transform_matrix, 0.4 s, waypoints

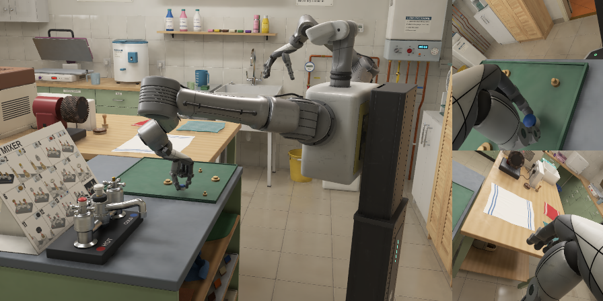R 446 -401 1238, 0 0 -100, 100 0 0, 104, tips 9 -10 133, 25 112 135, 7 113 135, -11 113 131. L 532 183 899, 0 0 -100, 34 94 0, 7, tips 16 -33 134, 17 -66 135, 7 -47 75, -11 -43 67. Base. Camera -352 1361 1464, 49 -82 -28, -86 -52 2
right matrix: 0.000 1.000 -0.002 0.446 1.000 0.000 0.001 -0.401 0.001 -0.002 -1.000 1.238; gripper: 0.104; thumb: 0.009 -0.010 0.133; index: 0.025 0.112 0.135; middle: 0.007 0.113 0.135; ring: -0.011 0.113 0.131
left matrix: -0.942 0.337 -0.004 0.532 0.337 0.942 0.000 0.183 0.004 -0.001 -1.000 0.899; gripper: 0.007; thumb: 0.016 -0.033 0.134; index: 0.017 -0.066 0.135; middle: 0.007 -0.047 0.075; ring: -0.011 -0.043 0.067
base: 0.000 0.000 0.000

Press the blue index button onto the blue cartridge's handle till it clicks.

right matrix: 0.000 1.000 -0.001 0.446 1.000 0.000 0.001 -0.401 0.001 -0.001 -1.000 1.237
left matrix: -0.942 0.336 -0.005 0.533 0.336 0.942 0.000 0.184 0.004 -0.001 -1.000 0.912; gripper: 0.000; thumb: 0.016 -0.042 0.131; index: 0.018 -0.057 0.133; middle: 0.007 -0.047 0.070; ring: -0.011 -0.044 0.062
